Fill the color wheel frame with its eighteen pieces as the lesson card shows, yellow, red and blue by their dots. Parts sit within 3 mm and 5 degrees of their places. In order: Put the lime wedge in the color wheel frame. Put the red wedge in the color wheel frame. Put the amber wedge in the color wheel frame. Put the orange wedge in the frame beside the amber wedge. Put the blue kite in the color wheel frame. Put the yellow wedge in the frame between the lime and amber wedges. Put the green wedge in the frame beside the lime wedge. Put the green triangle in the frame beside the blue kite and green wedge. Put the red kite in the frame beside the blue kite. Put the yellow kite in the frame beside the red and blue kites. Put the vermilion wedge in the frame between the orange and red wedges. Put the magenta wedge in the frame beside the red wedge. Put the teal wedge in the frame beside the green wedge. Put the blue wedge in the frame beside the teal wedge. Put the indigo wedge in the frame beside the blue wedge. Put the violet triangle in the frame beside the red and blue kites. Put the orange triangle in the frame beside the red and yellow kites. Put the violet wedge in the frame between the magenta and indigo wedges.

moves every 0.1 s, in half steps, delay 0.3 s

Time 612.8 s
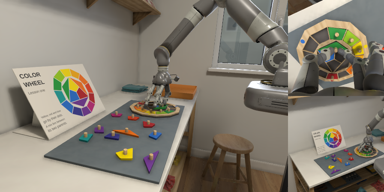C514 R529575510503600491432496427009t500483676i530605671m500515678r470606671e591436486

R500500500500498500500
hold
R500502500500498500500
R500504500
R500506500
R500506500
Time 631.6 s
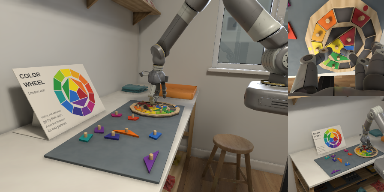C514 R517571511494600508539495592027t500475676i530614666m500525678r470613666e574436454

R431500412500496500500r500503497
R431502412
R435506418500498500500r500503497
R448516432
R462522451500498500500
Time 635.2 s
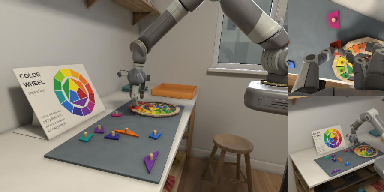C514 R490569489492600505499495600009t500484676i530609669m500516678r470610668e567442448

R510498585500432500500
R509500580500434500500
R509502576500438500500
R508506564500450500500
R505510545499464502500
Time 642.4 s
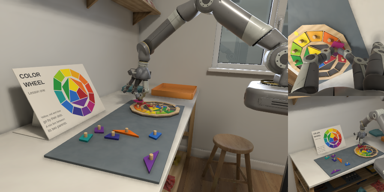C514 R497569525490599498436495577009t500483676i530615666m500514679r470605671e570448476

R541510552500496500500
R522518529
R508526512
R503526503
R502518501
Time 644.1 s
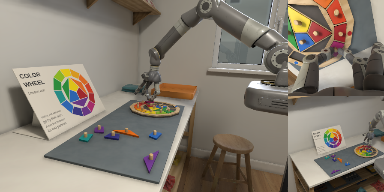C514 R513576546491600498432495574009t500483676i530615666m500514679r470605671e577451490

hold
R502502501
hold
hold
Rt500504499m500493498
R501498498t500501499m500498499
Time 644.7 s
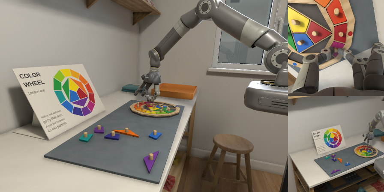C514 R513578546491600498432495574009t500483676i530615666m500514679r470605671e577452491

R500496500t500499500m500501500
R500492500t500498500m500502500
R500478500t500497500m500503500
R499464497t500496500m500504500
R493460486t500490499i500505496m500511499r500509494
R485468470i500507494m500509499r500514490
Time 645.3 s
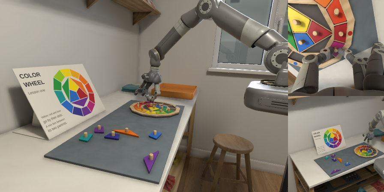C514 R513577546491600498432495574012t500481676i530615666m500516679r470605671e577451491

R471484446t500494500i500507494r500514490
R459494424i500506495m500502500r500511492
R449500405498498499500i500504496
R445500394r500503497
R444500391r500501499
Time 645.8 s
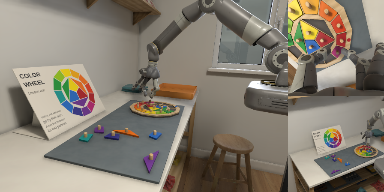C514 R508569537490600498432495574031t500472676i530621660m500526678r470619661e577446485

R444500391
R444500391500498500500r500501499
R444500391i500501500
R444500391500498500500
R444500391
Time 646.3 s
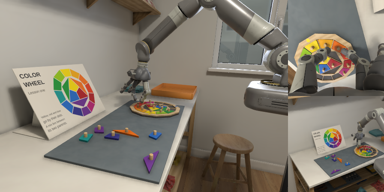C514 R493569507491600497432496573032t500472676i530624657m500527678r470624657e571444471

R444500391
R443500393
R444500391500498500500
R444500391
R444500391499498502500
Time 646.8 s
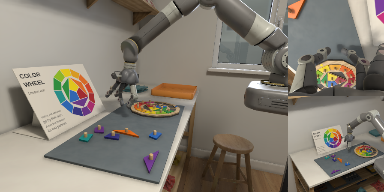C514 R477569477491600497431496572032t500472676i530625657m500527678r470624657e564447456

R443500393
R445500394
R444500391
R447502395500498500500
R450506403
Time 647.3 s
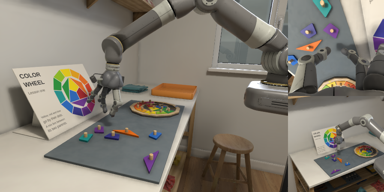C514 R462569446491600497430496571032t500472676i530625657m500527678r470624657e557455441

R458514421499498502500
R470522444
R483522469
R492518488
R498510499
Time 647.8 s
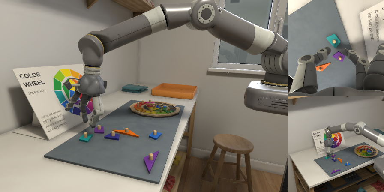C514 R448571420492600497429496570032t500472676i530625657m500527678r470624657e549472428

R500502500
hold
hold
R501508503t500505500m500496500
R501518503m500495500
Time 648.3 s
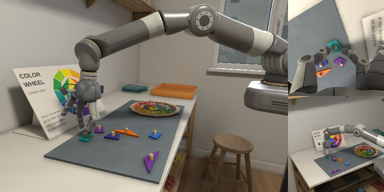C514 R447575417491600497429496570032t500472676i530625657m500527678r470624657e547477426

R499524502t500506500m500495500
R499522502t500506500m500495500
R502516501t500505500m500495500
R502508501t500505500m500495500
R500502500t500505500m500495500
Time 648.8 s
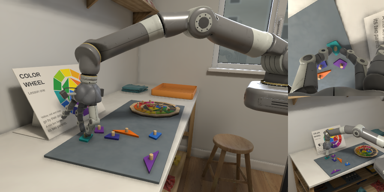C514 R447579418491600497429496570022t500477676i530625657m500522678r470624657e547479427

Rt500505500m500495500
R500500500t500505500m500495500
Rt500502499i500499501m500496498r500499501
Rt500504498i500495504m500494497r500493506
Ri500493506
R500498500t500506498i500493506m500492497r500492506
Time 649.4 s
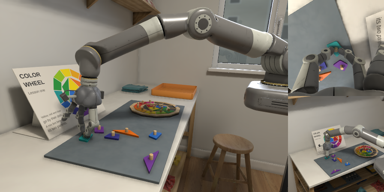C514 R447580418491600497429496570010t500483677i530625657m500516679r470624657e547480427

R500484500i500492506r500492506
R501468503r500492506
R511454511r500492505
R525452524500502500500i500495503
R545462543500504500500i500495503r500496502
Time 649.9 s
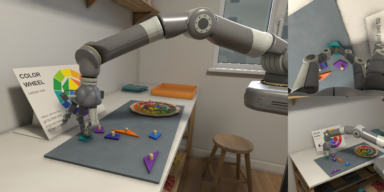C514 R447579418491600497429496570009t500484676i530616664m500515678r470615665e547479427

R565480562500504500500i500495503r500498501
R580492578501504498500i500496502
R590498586501506498500
R593500587
R594500590499506497500
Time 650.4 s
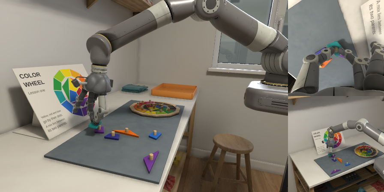C514 R456569427490599497431495572009t500484676i530608669m500515678r470606670e554461430

R594500590499506497500
R592500589501506498500
R592498589501506498500
R592498589501506498500
R592500589501506498500e542468533
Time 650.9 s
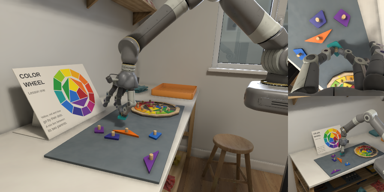C514 R482569452490599497434495575009t500484676i530605671m500515678r470606670e567441442

R592500589501506498500e541472532
R592500589499506497500
R592500589499506497500
R592500589501506498500
R591500587
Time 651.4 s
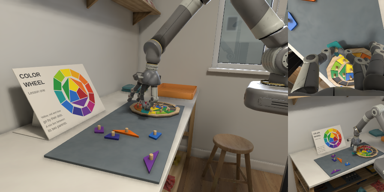C514 R508569477490599498439495579009t500484676i530605671m500515678r470606670e580430452

R590500586500504500500
R584500584500506500500
R570504567501506498500
R550510545
R526520526501502498500
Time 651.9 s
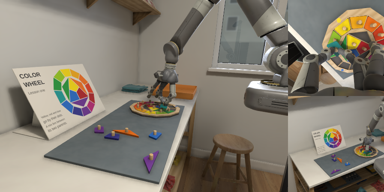C514 R533569502490599499443495582009t500484676i530605671m500515678r470606670e592425464

R511526511
R503524503
R502518501
R500510500
hold
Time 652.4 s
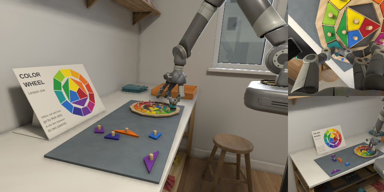C514 R545573513490600499445496583009t500484676i530605671m500515678r470606670e595426471

hold
hold
R502500501500502500500
R502500501500504500500
R500502500
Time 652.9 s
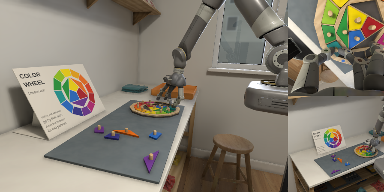C514 R545576513490600499445495584009t500484676i530605671m500515678r470606670e593427472

R500504500
R500506500
R500508500
R500510500
R500508500
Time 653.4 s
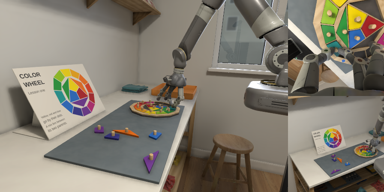C514 R545576513490600499447495584009t500484676i530605671m500515678r470606670e593427472

R500504500
hold
hold
Rt500502499m500496499
R500498500t500500499m500499500
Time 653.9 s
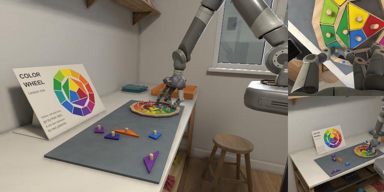C514 R545578513490600499447495584009t500484676i530605671m500515678r470606670e592428473

R500496500t500498500m500501500
R500492500t500497500m500503500
R500478500t500496500m500504499
R499464497t500492500i500505497m500508500r500505497
R495462485t500490500i500512493m500508500r500512493
R490470467i500515490r500513491
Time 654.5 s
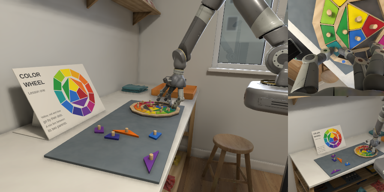C514 R545577513490600499447495584013t500481676i530605671m500518678r470606670e593428473

R478484440498502499500i500511491r500511492
R468494417i500506495
R462500399500502500500i500505496r500507494
R461500388500504500500
R458500384500504500500i500504497r500504496
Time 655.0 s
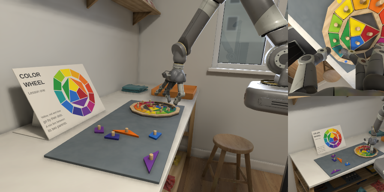C514 R542569503490600499448496585032t500472676i530619662m500526678r470618663e596423466

R457500386500504500500
R455500385
R456500384500502500500
R458500384500504500500r500503497
R458500384
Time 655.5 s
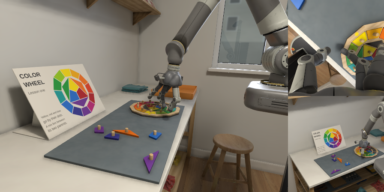C514 R530569472490600500451495587032t500471676i530624658m500526678r470621660e593422450

R459502387497502501500
R462506395497502501500r500503497
R469514415500502500500
R478522439500502500500r500503497
R488522467r500503497
